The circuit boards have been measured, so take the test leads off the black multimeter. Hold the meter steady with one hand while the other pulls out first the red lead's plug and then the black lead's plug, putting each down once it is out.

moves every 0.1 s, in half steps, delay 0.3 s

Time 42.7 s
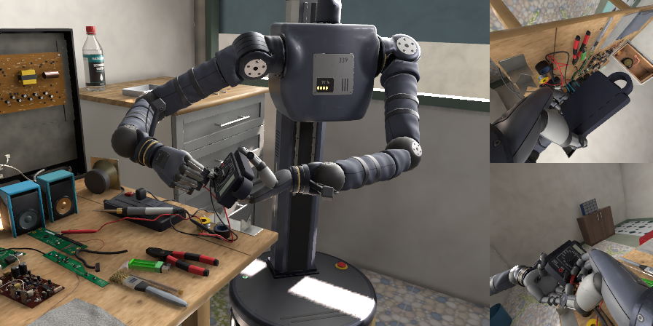C518 R485580463588546513524480405010t518528607i518562608m506543574r490540566l479539559e431563558 L493575462420441494559420512077t516498626i521405626m505407625r487410621l473409609e606584523

Rt501516492i503485492m500500497r500500497
Ri502485492m500500497r500500497l501500497
Rt500517492m500500497r500500497
Ri496488494m500500497r500500497l501501498
Rt500517492i494490495m500500497r500500497l500500498
Rt500517491m500500497l500500498
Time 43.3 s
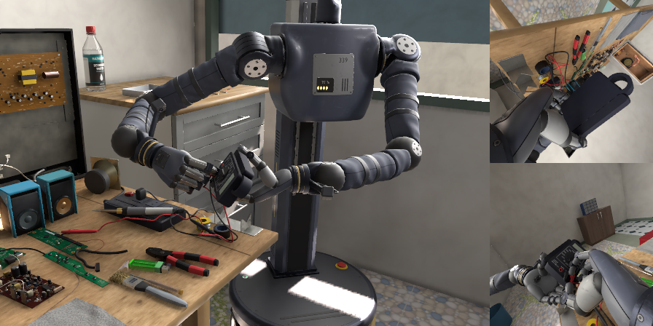C518 R485581463588546513525481405005t519530606i527557606m506544570r490540562l479539556e431563557 L493575462420440494559420512077t514498626i521405626m505407625r487410621l473409609e606583523

Rt500517490i494488493m500500497r500501497l500500498
hold
Rt501517490i498485491m500501497l500501499
R497502498
R495500497r499501499l500501499
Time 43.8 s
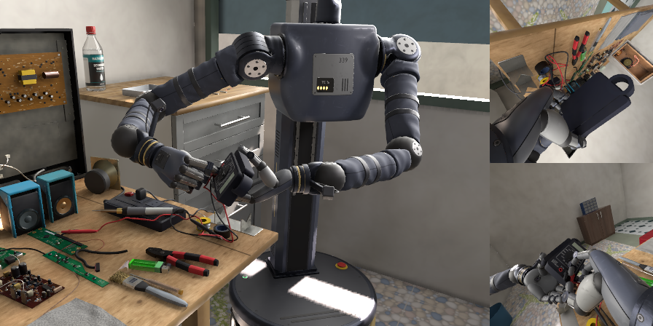C518 R486580463588546514525481405003t517533607i520558608m506544565r491540558l479540553e431563557 L493575462420441494558420512077t516497626i521404626m505406625r487410621l473409609e606583523

R493498496
R491496496
R488494497t502517490i502484490r500502499l500501499
R484492495
R483490493
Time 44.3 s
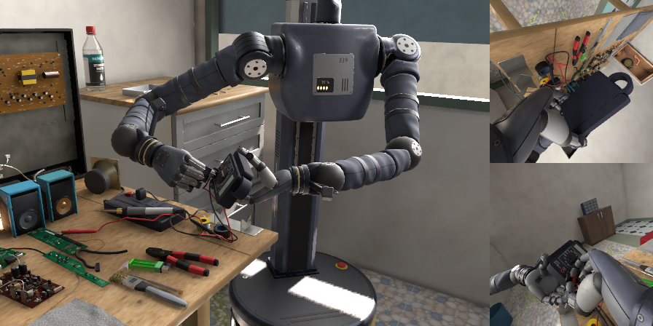C518 R485580463588546514525480405004t517533607i520558608m506545563r490541557l478541551e430562557 L492575462420441494558420512077t516497626i522404626m505406625r487410621l473409609e605583523

R481490492
R477488492e494490498
R474484492t502517490i502489494
R483486496t501512494
R487490498t499500503i499500503m500499512r500497510l501497509
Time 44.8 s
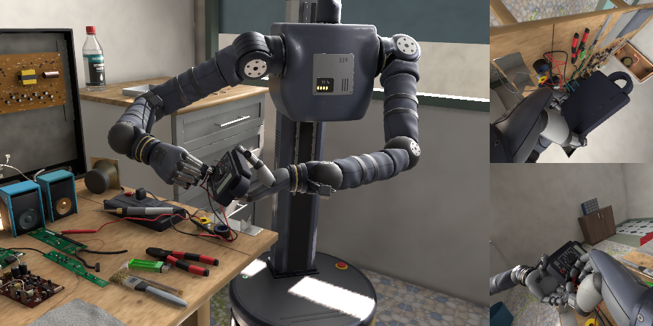C518 R482578462588546513525480405000t518539604i520549604m506545563r490543556l478542550e430561557 L492574463420440494559420512077t517497626i521404626m505406625r487411621l473409609e605584523

Rt500502502i500498502
Rt500503501i500501502
R502498501t501504498i501498499m500501502
Rt501508496i501495497m500500497r500500497l500500498
R500500500t501503498i500498499r500500497l501500497
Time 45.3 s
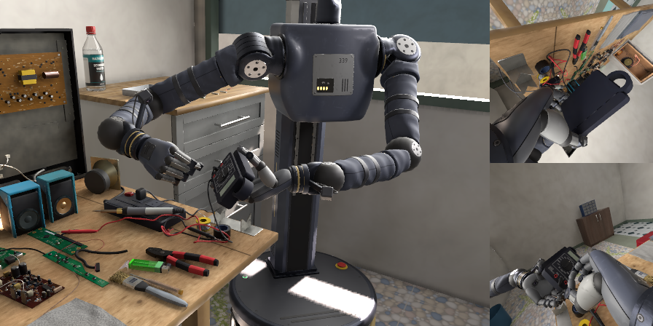C518 R479575461588546513525480405000t517539607i519550608m506543574r490540565l479539559e429560556 L493575463420440494559420512077t517497626i521404626m504406625r487411621l473409609e606584523

Rm500500497r500500497
Rm500500497r500501498l500501498
Ri500499499m500500497r500501498
Rl500501499
Rt500502498m500500499r500501499
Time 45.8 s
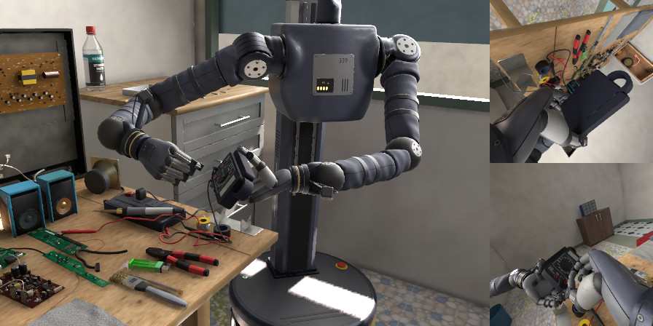C518 R479575461588546513525480405000t517540607i519551607m506544571r490540562l479539557e429560556 L493575463420440494559420512077t517497626i521404626m504406625r487411621l473409609e606584523

hold
hold
hold
hold
hold
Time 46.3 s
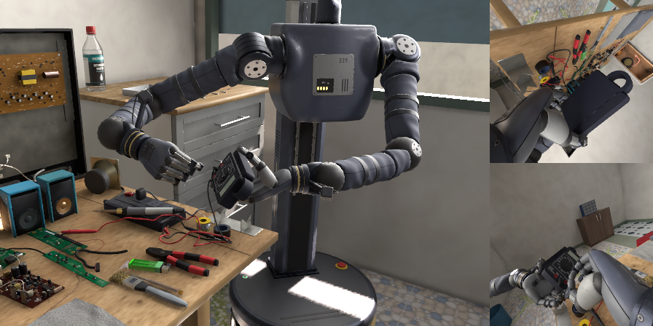C518 R479575461588546513525480405000t517539606i519551607m507544568r490541561l479540555e429560556 L493575463420440494559420512077t517497626i521404626m504406625r487411621l473409609e606584523

R492498497490478508500t501501499i500501500
R484498495480458513500t501496500i500507501m500500502r500500502l500500502
R472502489476450515500t501490501i499513501r500498503l500499504
R463506490476450515500t500489501i498514501m500500502r500498504l500499504
R462506492476452515500i498509500m500500505r500499503
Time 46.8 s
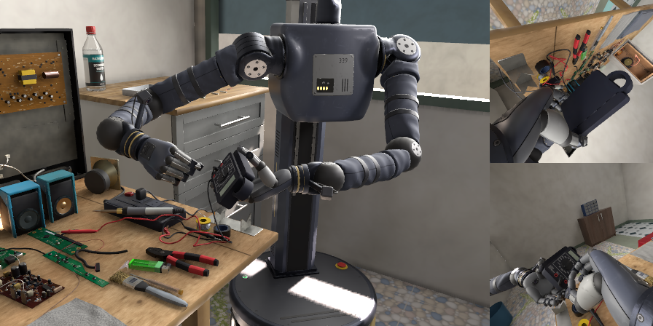C518 R477575461584550520535477409000t517539606i519552607m507544568r490541561l479540555e429559549 L493575463420440494559420512077t517497626i521404626m504406625r487411621l473409609e606584523

R466510494478454515500t500497499
R468518494478454515500r500501501
R472524491476450515500i500499500
R477530492475448517500t500501500
R483532493475448517500e533494431
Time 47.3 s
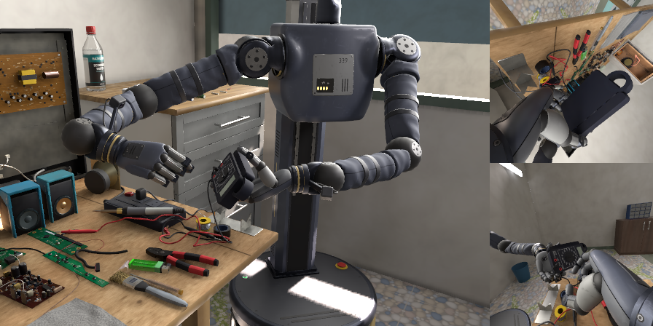C518 R467579460563567541573468440012t517528607i517566608m507543574r490540565l479539560e432554527 L493575463420440494559420512077t517497626i521404626m504406625r487411621l473409609e606584523

R489536495475450517500e524480446
R491538496475450517500e515468455
R494540498475448517500e511468464
R497542501475448517500e509478475
R501542503475450517500e507492483
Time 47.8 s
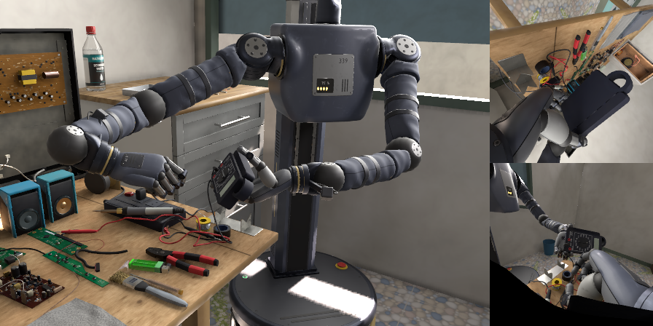C518 R460590458527585545596473493011t518529606i517565608m507543574r490540566l479539560e439552510 L493575463420440494559420512077t517497626i521404626m504406625r487411621l473409609e606584523

R503536502476450515500e503490492
R505526503476448515500e497486498
R504516505476450515500
R504508505481466511500
R503502502492486504500
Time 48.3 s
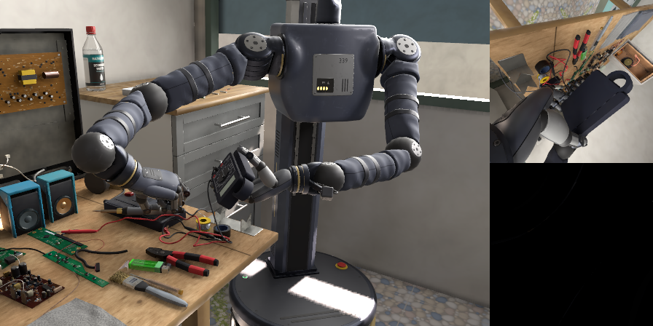C518 R459600458495595529590492544010t518529606i517565608m507543574r490540566l479539560e441548506 L493575463420440494559420512077t517497626i521404626m504406625r487411621l473409609e606584523

R500500500
hold
R500498500500500500500
R502498501
hold
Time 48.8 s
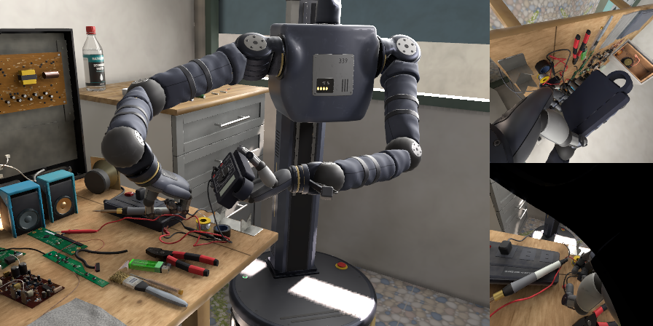C518 R459601458486597520582500557010t518529606i517565608m507543574r490540566l479539560e440547507 L493575463420440494559420512077t517497626i521404626m504406625r487411621l473409609e606584523

hold
R504506498503488502500i500499500
R505516496506478506500t500505498i501494498m500500498r500500499l500500499e520498473
R506522494507472507500t500502499i500497499m500500499r499500500l501500500e524494470
R503526495507472507500t501508497i502492497m500500497r500500498l500500498e525494469
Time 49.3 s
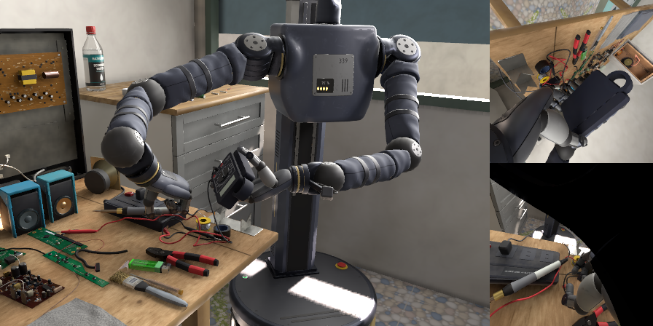C518 R459602458485597520580500560010t518529606i517565608m507543574r490540566l479539560e440547506 L493575463420440494559420512077t517497626i521404626m504406625r487411621l473409609e606584523

R501528498506472506500t500499501i500502501m500500501r500500501l500500501e523500472
R497526501506474506500e518500483
R495522504504484505500l500500501e511502491
R497518505
R498512503
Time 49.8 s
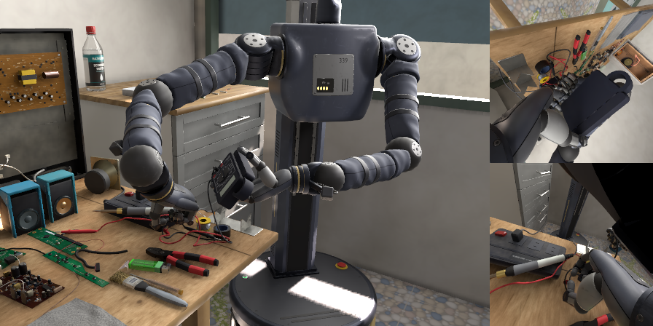C518 R459608457475595521564500577003t518534605i519560607m507543573r490540565l479539559e447546499 L493575463420440494559420512077t517497626i521404626m504406625r487411621l473409609e606584523

R499508502
hold
hold
hold
hold
